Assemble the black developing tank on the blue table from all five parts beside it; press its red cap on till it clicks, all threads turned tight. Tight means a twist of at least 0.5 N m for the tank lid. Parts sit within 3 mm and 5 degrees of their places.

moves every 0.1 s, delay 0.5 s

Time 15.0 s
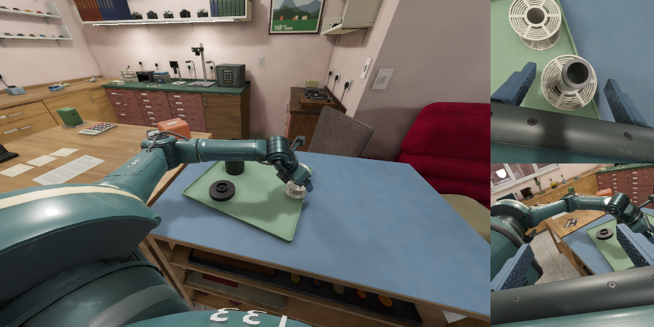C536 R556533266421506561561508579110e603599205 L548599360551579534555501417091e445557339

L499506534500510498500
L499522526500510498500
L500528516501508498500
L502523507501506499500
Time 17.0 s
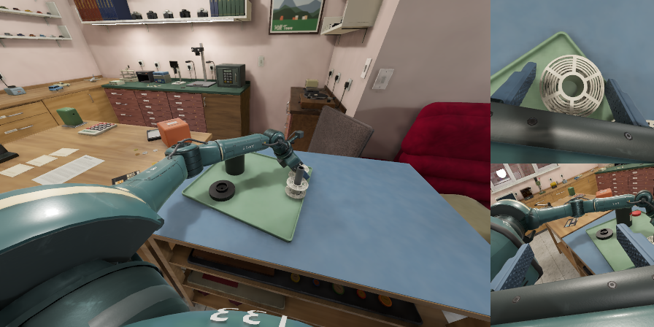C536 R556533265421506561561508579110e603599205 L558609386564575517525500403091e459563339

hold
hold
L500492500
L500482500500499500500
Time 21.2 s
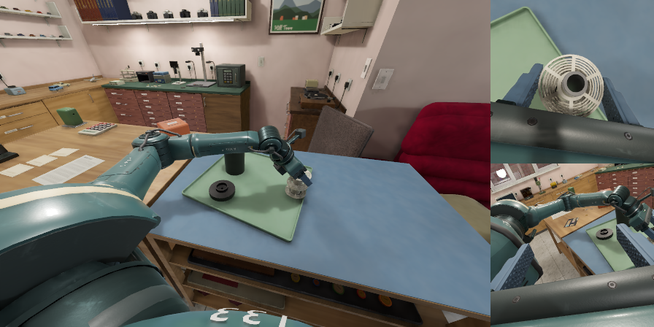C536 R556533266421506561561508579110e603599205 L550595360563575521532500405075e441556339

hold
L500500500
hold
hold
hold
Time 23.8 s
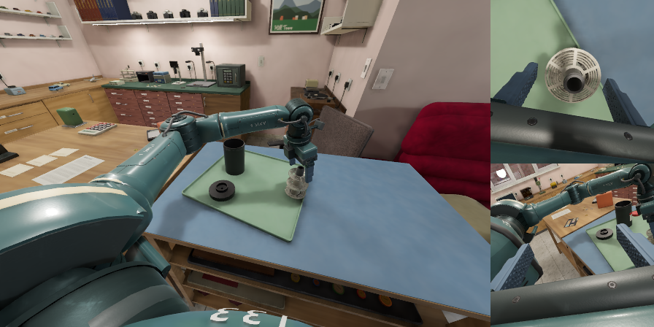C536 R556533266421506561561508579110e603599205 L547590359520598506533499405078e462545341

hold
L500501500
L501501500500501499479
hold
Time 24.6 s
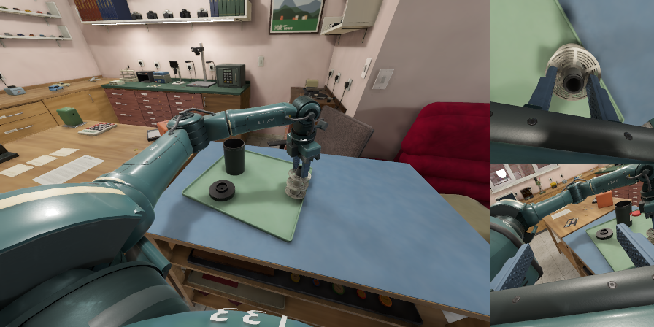C536 R556533265421506561561508579110e603599205 L547590359517598505532500405035e465544341

L500491500
L499480501500499500500
L499467504500498500500
L497459508500497500500
L494457516500497500500
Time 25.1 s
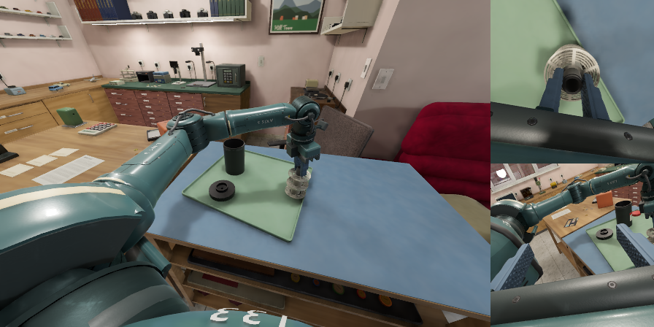C536 R556533265421506561561508579110e603599205 L547590359517598505532500405024e464544341

L491458524500497500500
L489462530500497500500
L489465533500497500500
L488468534501497500500
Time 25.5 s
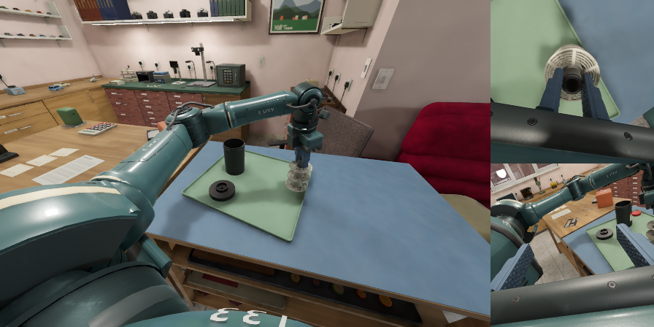C536 R556533265421506561561508579110e603599205 L547579361517598506534500406024e465540341

L489471531501497500500
L492477523500497500500
L495483514
L498491507501499500500
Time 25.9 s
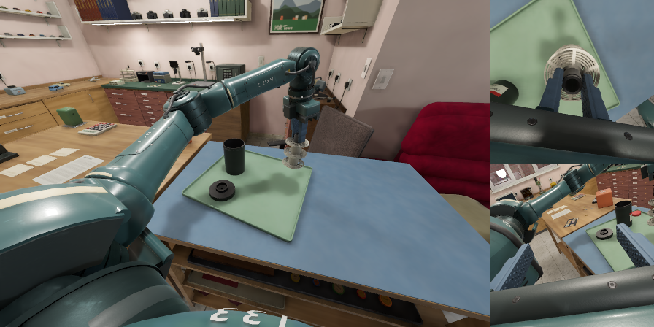C536 R556533266421506561561508579110e603599205 L542562372516598506538499407024e467532340

L499497502
hold
hold
hold
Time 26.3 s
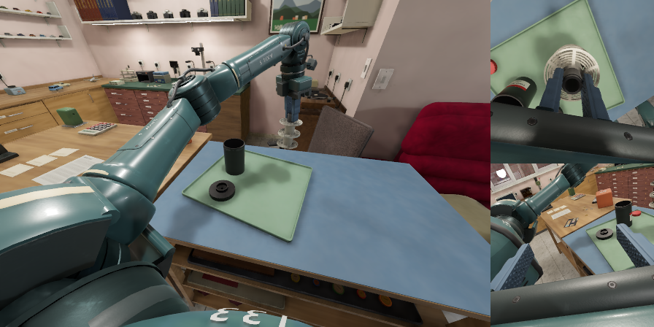C536 R556533265421506561561508579110e603599205 L538551383516598506542499409024e473524337

B499503500
B497508500
B495514500
B493519500
B491524500
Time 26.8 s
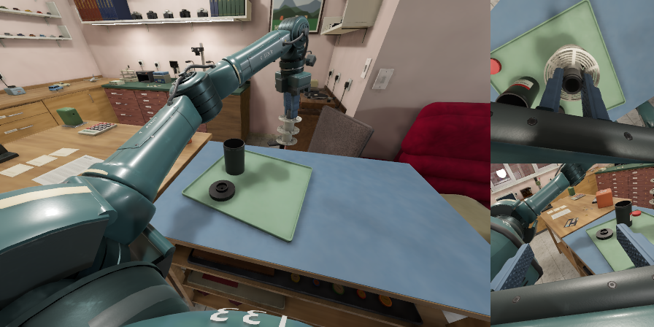C536 R556533265421506561561508579110e603599205 L538549385516598507542500409024e474522336

B489528500
B488531500
B487533500
B486535500
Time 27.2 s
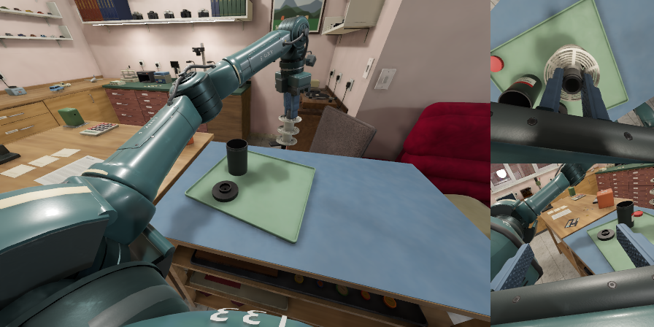C536 R556533265421506561561508579110e604599205 L538549385516598507542500409024e475522336

B486536500
B487535500
B487534500
B488531500
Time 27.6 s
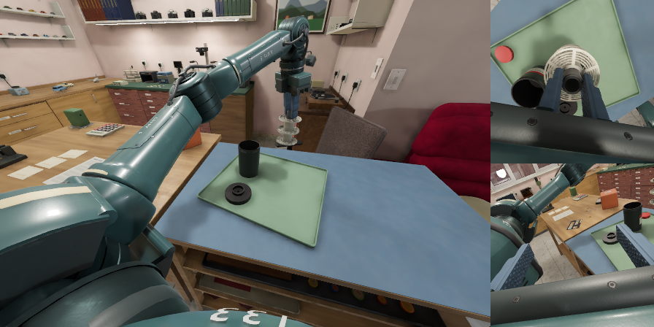C536 R556533265421506561561508579110e605599205 L538549385516598507542500409024e476522336

B489529500
B490525500
B492520500
B494515500
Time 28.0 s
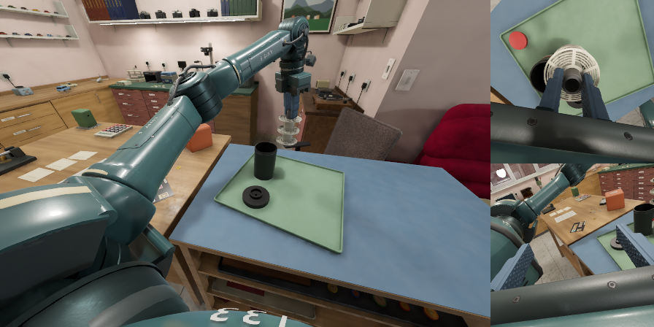C536 R556533265421506561561508579110e603599205 L538549384516598507542500409024e474522336

B496510500
B498505500
hold
hold
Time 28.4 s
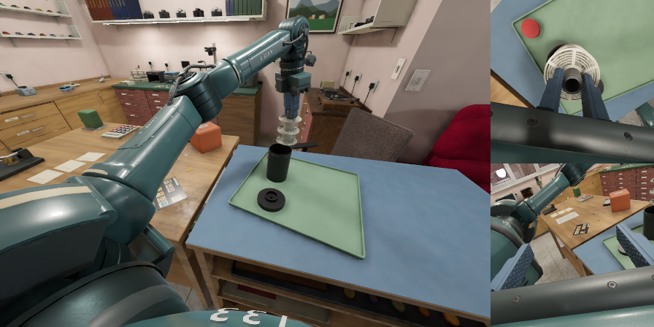C536 R556533265421507561561508579110e604599205 L538549384516598507542500409024e476522336

hold
hold
L501507500
L502514499501500501500
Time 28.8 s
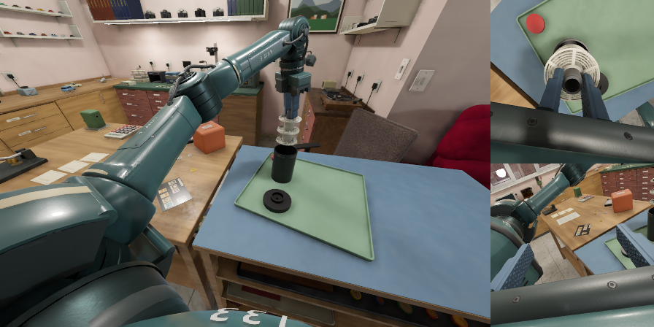C536 R556533265421506561561508579110e603599205 L538549384516598507542500409024e474522336

L501517499
L501517500501500501500
L500519500
L500523500
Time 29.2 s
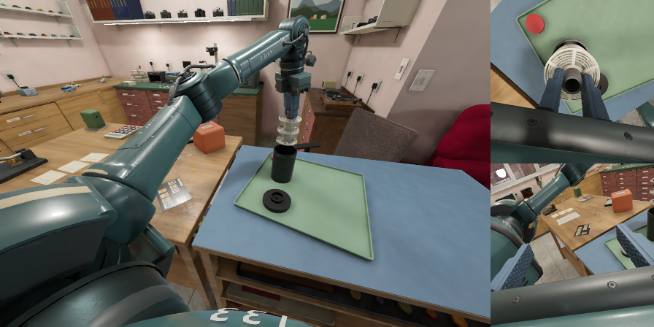C536 R556533266421506561561508579110e603599205 L538550384516598507542500409024e474523337

L500530500
L500538500
L500542500
L500541500
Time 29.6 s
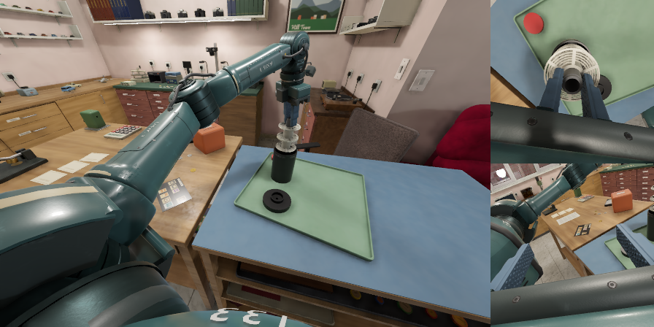C536 R556533265421506561561508579110e603599205 L538559384514599509542502409024e472527338

L500536500
L500529500
L501521500
L500514500
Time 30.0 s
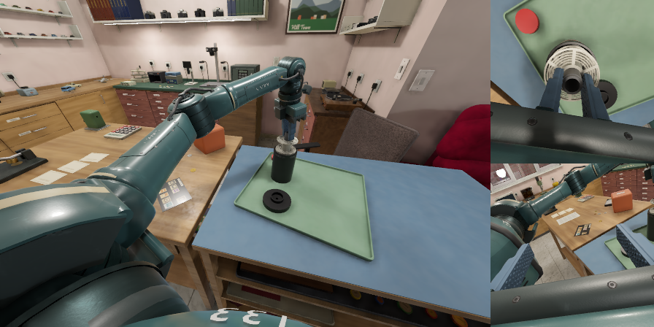C536 R556533265421506561561508579110e603599205 L538574384514599509542502409024e468535340

L500507500
hold
hold
L500502500500500500510
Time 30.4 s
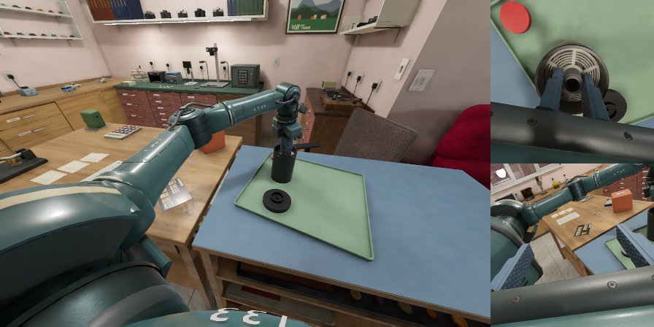C536 R556533265421506561561508579110e603599205 L538587384514599509542502409024e466541340

L500502500500500500507
hold
hold
hold
L500503500
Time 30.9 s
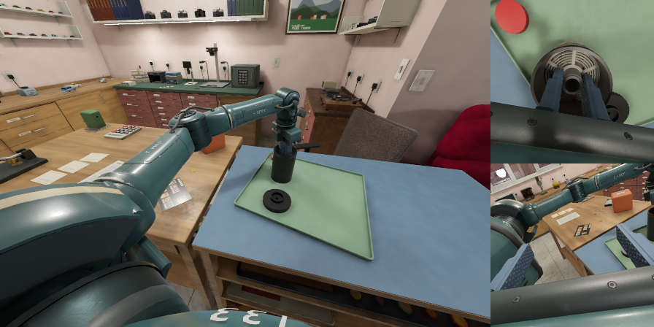C536 R556533266421506561561508579110e603599205 L538589384515599509542502409024e466543341

L500508500
L499511500
L499512500
hold
L499507501500500501500
